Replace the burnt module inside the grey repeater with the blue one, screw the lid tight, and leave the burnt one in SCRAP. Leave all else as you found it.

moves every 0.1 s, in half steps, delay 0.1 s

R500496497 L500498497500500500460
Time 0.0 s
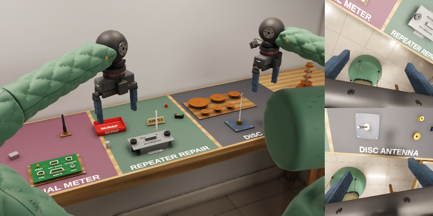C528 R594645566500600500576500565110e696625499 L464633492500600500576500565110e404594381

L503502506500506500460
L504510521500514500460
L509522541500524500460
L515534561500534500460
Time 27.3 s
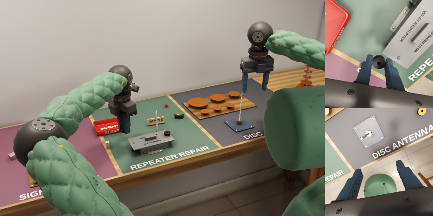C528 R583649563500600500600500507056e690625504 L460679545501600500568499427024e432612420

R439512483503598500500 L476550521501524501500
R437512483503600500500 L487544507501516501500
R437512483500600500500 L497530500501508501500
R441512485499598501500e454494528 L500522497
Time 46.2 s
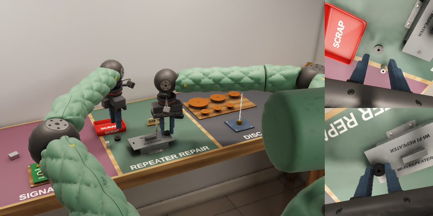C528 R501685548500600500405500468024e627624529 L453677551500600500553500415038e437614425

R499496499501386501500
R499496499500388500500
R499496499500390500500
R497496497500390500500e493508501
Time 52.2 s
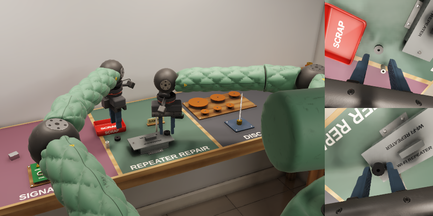C528 R501684548500600499400500496024e627624529 L453677551500600500553500415038e437614425

R499496496500486500500
R499496496500446500500
R499496496501410501500e486506503
R499496496501396501500
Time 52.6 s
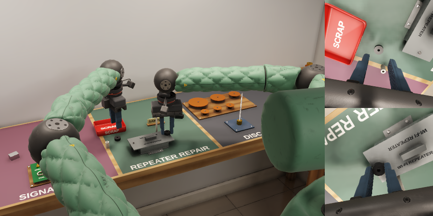C528 R501684548500600500402500479023e627624529 L453677551500600500553500415038e437614425

R499496496500392500500
R499494496500392500500
R500494497500392500500e490504501
R500494497500392500500
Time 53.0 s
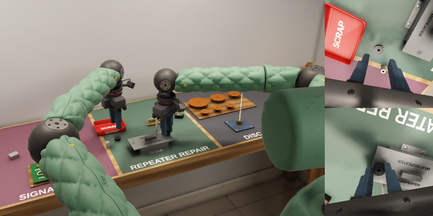C528 R501684548500600500446500416023e626625529 L453677551500600500553500415038e437613424

R500494497500392500500
R500494497500394500500
R500494497500392500500e486508503
R500492497500394500500
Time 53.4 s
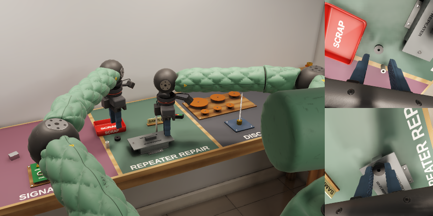C528 R501684548500600500524500403023e627625529 L453677551500600500553500415038e437614424

R500492497500396500500
R499492499500394500500
R499492499500392500500e490504501
R499492499500392500500e490502501
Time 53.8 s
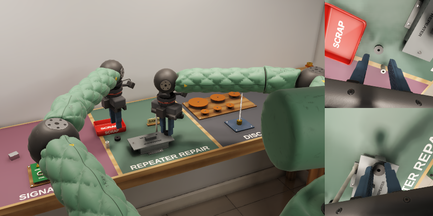C528 R501684548500600500586500449023e627626529 L453677551500600500553500415038e437613424

R499492499500392500500e490506501
R499492499500394500500e486510503
R499492499500392500500e486510503
R499492499500394500500e483506503
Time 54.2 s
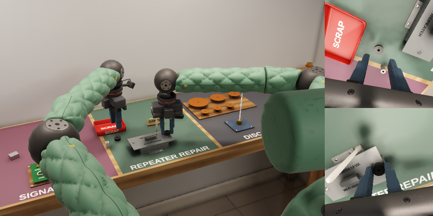C528 R502684548500600500596500528023e627626529 L453677551500600500553500415038e437614425

R499492499500394500500e483508503
R499492499500392500500e486510503
R499496499500406500500e486510503
R499496499500444500500
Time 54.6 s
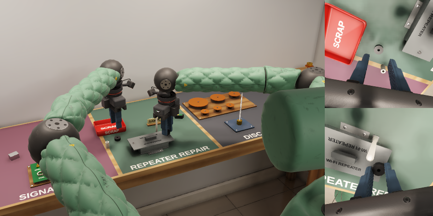C528 R501684548500600500548500588023e627626529 L453677551500600500553500415038e437613425

hold
hold
hold
R507482496501506501500 L520498489501502499488
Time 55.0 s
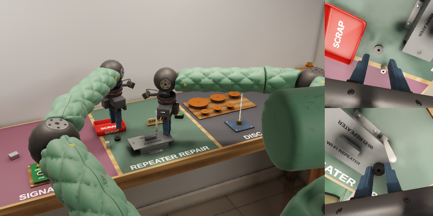C528 R502684548501600500524500597023e626626529 L453677551500600500553500415038e437614425

R520468498501510501500 L544500480501506499500
R550468497500518500500 L570500471500510500500
R576478496500526500500 L588500465500512500500
R593494499500530500500 L600502462500514500500
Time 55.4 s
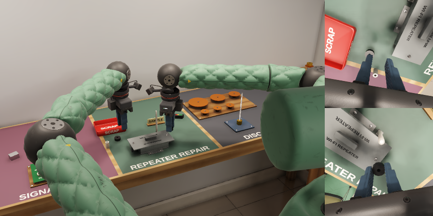C528 R506679548500600500531500595023e632625528 L461677548500600500549500413026e436612423

R591512499500528500500 L591502465500512500500
R571536498500526500500e553514485 L571502470500510500500
R542552498500524500500 L548500478500508500500
R517546497499516499500 L524498488
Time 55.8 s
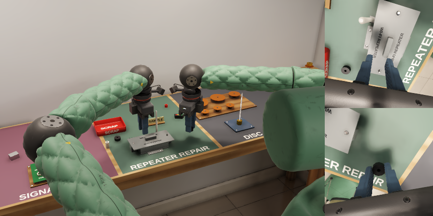C528 R525682548499600500551500586023e649627524 L481678541500600500541501409026e435611422

R506532497499508499500
R501524499
R500520497501500501515
hold
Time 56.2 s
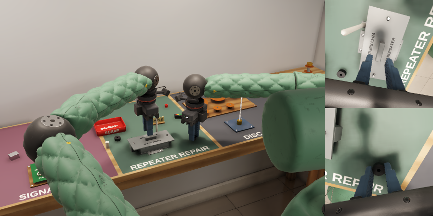C528 R527691548500600500558500582023e651629524 L484679540500600500540500408026e436611423

R500498497
R500496497
hold
hold
hold
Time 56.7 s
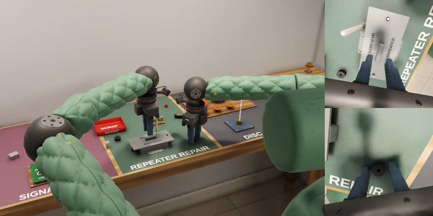C528 R528693548499600500557500582038e652630524 L484679540500600500540500408026e436611423

hold
R500478497 L500512497
R500458497 L500528497
R500440497 L500532497
R500434497 L500526497
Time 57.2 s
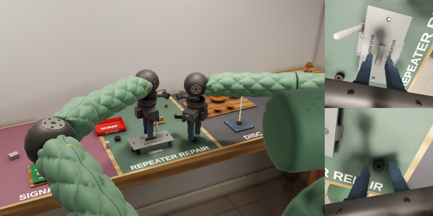C528 R528687548499600500557500582038e652629524 L484683540500600500540500408026e436612423

R500442497 L499514496
R500456497
R500476497 L500496497
hold
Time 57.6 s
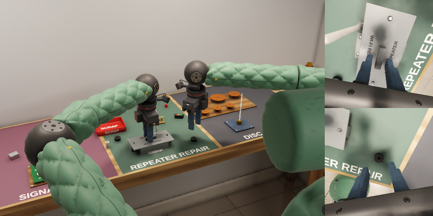C528 R528677548499600500557500582038e652626523 L484686540500600500540500408026e435614423

hold
L499496499500500500474
hold
hold
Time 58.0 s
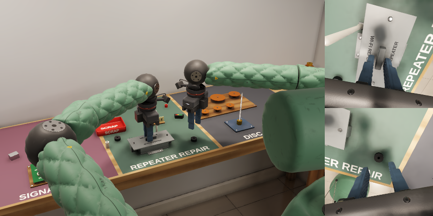C528 R528677548499600500557500582038e652626523 L484686540500600500539500408011e436614423

hold
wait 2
L500486497
L500476497
L497470494
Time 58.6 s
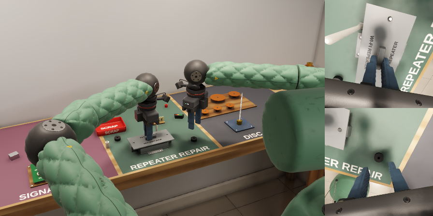C528 R528677548499600500557500582038e652626523 L484685540500600500540500408011e436614423

R496496496501502499506 L490470490
R477496494501508499500e466496511 L468468475
R455494491500516500500e446494516 L444470459
R428494486500524500500e423498521 L423478446
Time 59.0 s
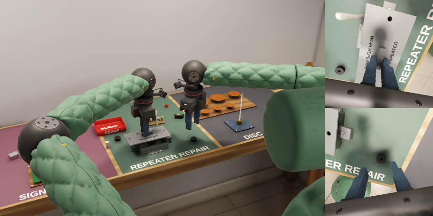C528 R524677548500600500561500580044e650625524 L479679537500600500540500408011e433611420

R406494483500532500500e403498524 L415488438
R394494480500536500500 L409490435
R398496481500536500500 L413492436
R400500483500540500500 L416492436
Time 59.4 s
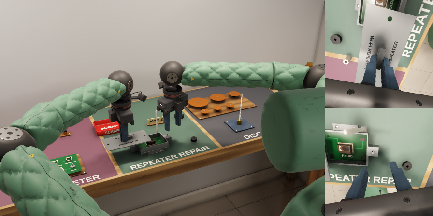C528 R504676544500600500578500563044e632623528 L461677524500600500539500408011e419608407

R406504483501540501500 L420492441
R432514488501530501500 L437492455
R461522491501520501500 L457494467
R485516495 L480496483
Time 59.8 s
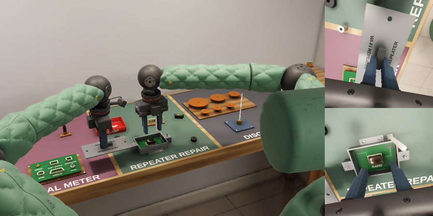C528 R487679542501600500591499541044e614624530 L446676513500600500539500408011e408608393

hold
R500494497500500500500
R500494497
R500498497 L499496496
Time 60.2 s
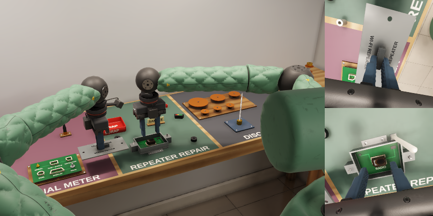C528 R486680541500600500592500539044e612625530 L444676512500600500540500408011e407608391

R500510497e484506501
R500524497
R501528496
R501530496
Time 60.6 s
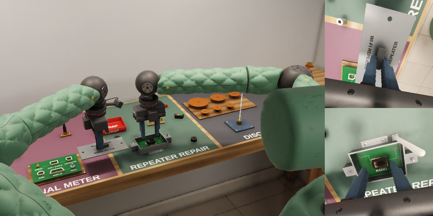C528 R486684541500600500592500539044e612625530 L444676512500600500540500408011e406607391

R500526497
R500522497
R500510497
hold
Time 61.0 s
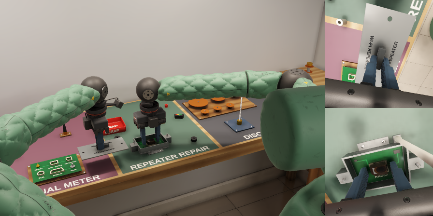C528 R486690541500600500592500539044e612628530 L444676512500600500539500408011e406607391

R500496497500500500460
R500496497500500500460
R500496497500500500460
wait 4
R500496497500500500470
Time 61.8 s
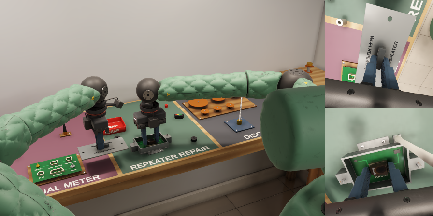C528 R486690541500600500592500539030e612628530 L444676512500600500540500408011e406607391

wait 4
R500490497
R500484497
R500476497
R500468497
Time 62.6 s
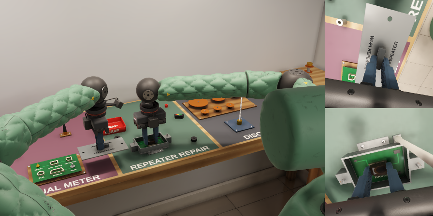C528 R486690541500600500592500539029e612628530 L444676512500600500540500408011e406607391

R499454499
R493460501500504500500
R474460517500510500500
R453462535500516500500
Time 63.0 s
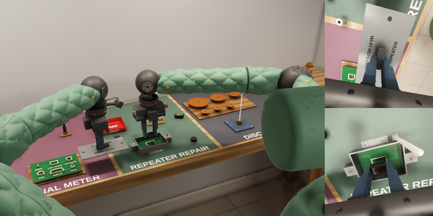C528 R485682542500600500593500537029e612625530 L444675512500600500540500408011e406607391

R434474547501520499500e418490496
R424486554503520500500
R421492557503520500500
R423494558501518501500
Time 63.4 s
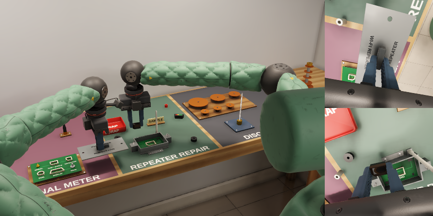C528 R470678553501600500597499523029e597622529 L444676512500600500540500408011e406608391

R421496560501518501500
R423498558501518501500
R424504554503520500500
R431508550503520500500
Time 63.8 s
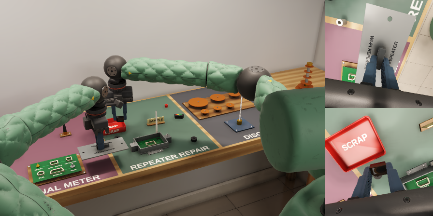C528 R453678566500600499600500510029e577623526 L444676512500600500539500408011e407608391

R453516535503516500500
R474520519501510501500
R490514507
hold
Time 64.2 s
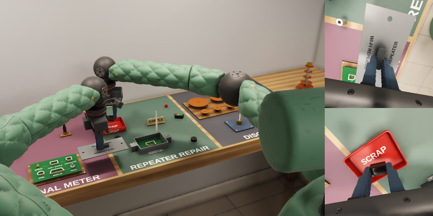C528 R444682573500600500600500499029e561625521 L444676512500600500539500408011e407608391

hold
hold
R500512497
R500528497
R501532499
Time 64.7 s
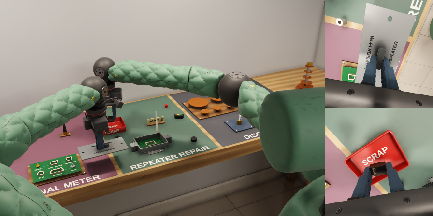C528 R443683573500600500600500500029e560626521 L444676512500600500540500408011e406608391

R501526499
R501522496
R501516496500500500511
R500508497
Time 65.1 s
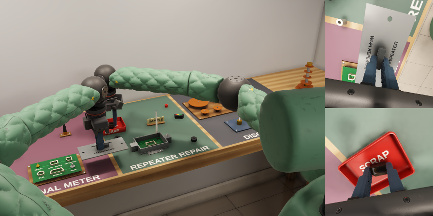C528 R443690573500600500600500500029e561630521 L444676512500600500540500408011e406608391

hold
hold
hold
hold
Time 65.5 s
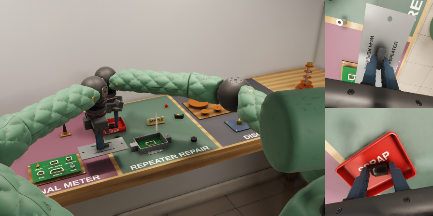C528 R443692573500600500600500500040e560630521 L444676512500600500540500408011e407608391

hold
hold
hold
R500478497500500500508
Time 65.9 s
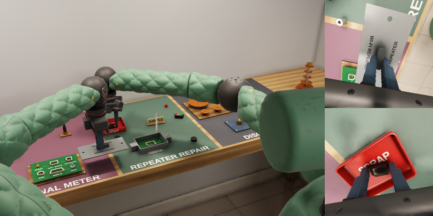C528 R444692573500600500600500500040e560630521 L444676512500600500539500408011e407607391

R504458499500502500500
R524444502503510500500
R549444508503516500500
R576460515500520500500e551486515
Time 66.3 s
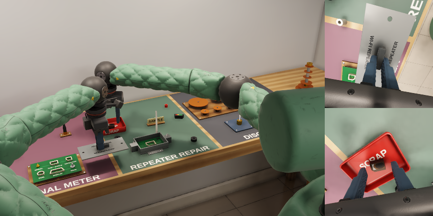C528 R446685573500600500600500496048e563627522 L444676512500600500539500408011e407607391

R596480521497522500500
R603492523500520500500
R603496523500520500500
R601496522500520500500
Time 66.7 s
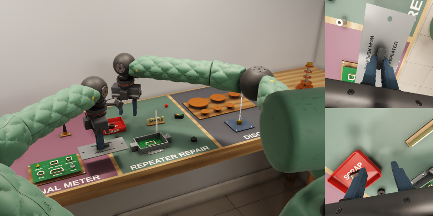C528 R465680578500600501598500481048e582623527 L444676512500600500540500408011e407608391

R601496522499518499500
R603494523499518499500
R603496523500520500500
R601496522500520500500
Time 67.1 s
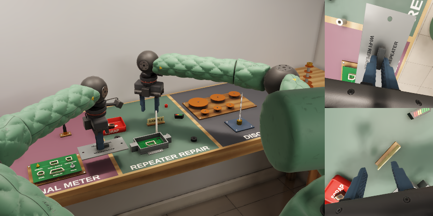C528 R487680584500600500594500467048e603624530 L444676512500600500540500408011e406608391

R606496523500520500500
R601496522500518500500e565502495
R604496522500520500500e568504493
R603494517499520499500e564512491
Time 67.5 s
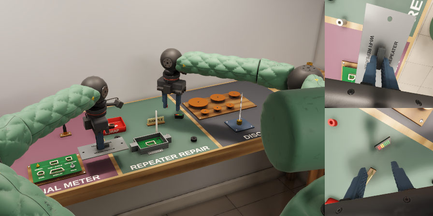C528 R510680590500600501589501454048e623624529 L444676512500600500540500408011e406608391

R603496517499518499500e558510491
R604498519500518500500
R604496519500520500500
R606494517500520500500
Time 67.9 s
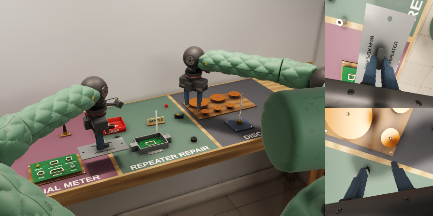C528 R532680594500600500581500441048e640625527 L444676512500600500540500408011e406608391

R604494516500520500500
R604496516501520499500
R603496514501518499500
R604496513500518500500e548504481
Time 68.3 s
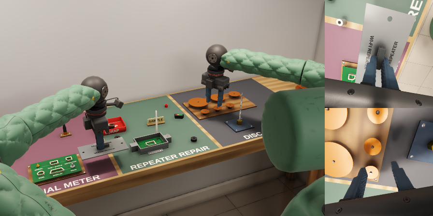C528 R555679599500600501571501430048e657626522 L444676512500600500540500408011e406608391

R604496513499520499500e544502480
R604496513500520500500e544506480 Le508508514
R603496512500518500500
R607494510500520500500
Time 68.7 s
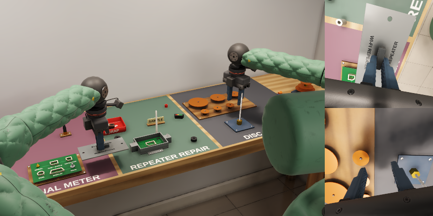C528 R578680602500600500560500420048e671627515 L444676512500600500540500408011e406608390

R606498509500520500500
R602496510500518500500
R602496510501518499500
R604496510501520499500
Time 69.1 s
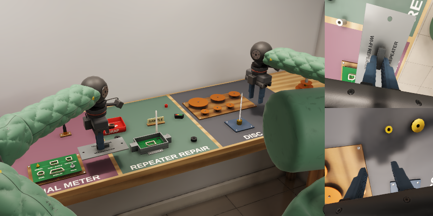C528 R601680605499600500548500412048e684629508 L444676512500600500540500408011e406608391

R607494510500520500500
R607494510500520500500
R606496509500520500500
R597506509500520500500
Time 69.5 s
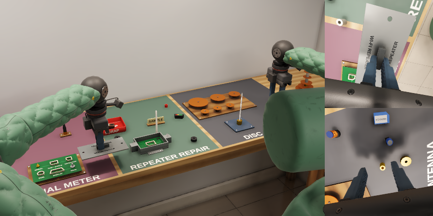C528 R624679608500600500534501406048e693630501 L444676512500600500540500408011e406608391

R589516509500520500500
R561524505500516497500
R532526502501512499500
R510516499
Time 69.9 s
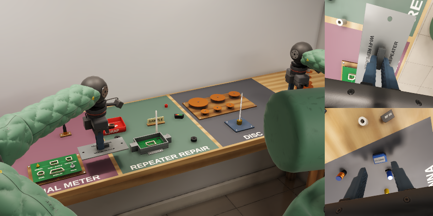C528 R642683611500600500521500402048e699632497 L444676512500600500540500408011e406608391

hold
hold
hold
hold
hold
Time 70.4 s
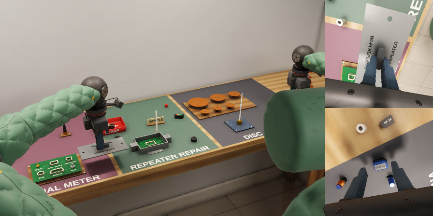C528 R644686611500600501518501402048e700632496 L444676512500600500539500408011e406608391

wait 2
R497508494500496500500
R494522491499492499500
R497526491
R499520496
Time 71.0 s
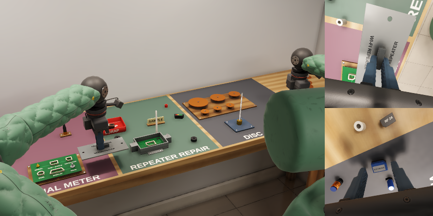C528 R643690610501600500522500402048e700632496 L444676512500600500540500408011e406608391

R501510496
R500500497
hold
R499494499501500501460
R500496497501500501460
